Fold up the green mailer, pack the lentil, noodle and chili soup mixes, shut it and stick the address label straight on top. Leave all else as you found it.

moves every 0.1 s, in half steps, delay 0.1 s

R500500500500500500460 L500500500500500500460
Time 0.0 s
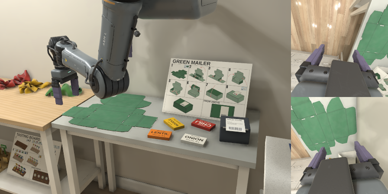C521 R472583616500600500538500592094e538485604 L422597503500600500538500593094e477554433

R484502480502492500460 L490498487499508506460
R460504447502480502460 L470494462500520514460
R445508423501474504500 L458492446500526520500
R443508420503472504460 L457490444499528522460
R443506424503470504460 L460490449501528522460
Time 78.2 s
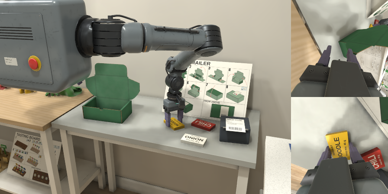C521 R534649543500600500589500546058e557538487 L409614613561577480550443434053e317539573

hold
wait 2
R498474502
R494430503
R477412509500496500500e504460497
R445426519500492500500e493466525
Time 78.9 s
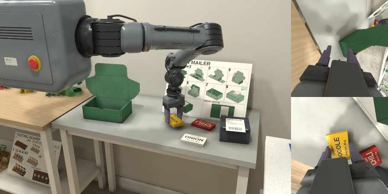C521 R532639544500600500589500546057e558533485 L409614613561576480550443434053e317539573

R418448528500490500500e484478550
R403464534500488500500e474486565
R401472532500488500500e469492571
R401474534500488500500e463492574
R401480536500484500500e454498575
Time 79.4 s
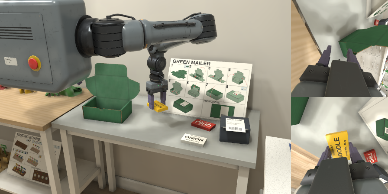C521 R511627551500600501584500554057e552529498 L409614613561576480550443434053e317539573

R399482536500478500500e446482578
R401488536500472502500e438470577
R409494535500466502500e433482570
R413498534500464500500e436492563
R415500532500464500500
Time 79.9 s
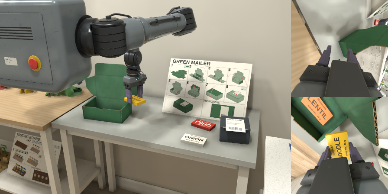C521 R482623562500600500566500575057e533525522 L409614613561577480550443434053e317539574

R418500530500464500500
R420500530500464500500
R424514529502466500500
R434538526502470500500
R456566517500478500500
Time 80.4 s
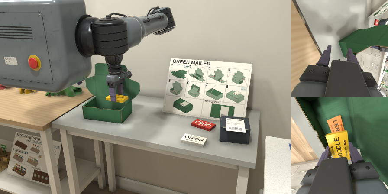C521 R461625569500600500540500591057e517526533 L409614613561577480550443434053e317539574

R481588508
R498582500
R502548498
R502520500
hold
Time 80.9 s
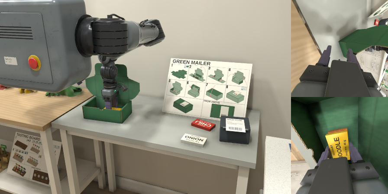C521 R455644571500600500531500595057e508538536 L409614613561577480550443434053e317539574

hold
hold
R500500498500500500517
hold
R500498500
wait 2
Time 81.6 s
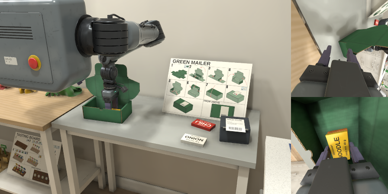C521 R455644571500600500531500595070e509538536 L409614613561577480550443434053e317539574

hold
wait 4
R500492500
R500454500
R504416500
R527414491
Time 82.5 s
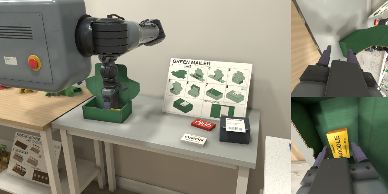C521 R455639571500600500531500595074e510536536 L409614613561577480550443434053e317539574

R551434480500502500500
R576464471
R591488465498504500500e579482451
R597498464498504500500e577482445
R599498466500504500500
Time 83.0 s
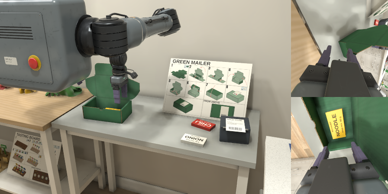C521 R471625566500600500533500594074e526526527 L409614613561576480550443434053e317539573

R601500468500506500500
R603504468498510500500
R602506470498510500500
R600506474500510500500e549496433
R602506474500512500500e545496431
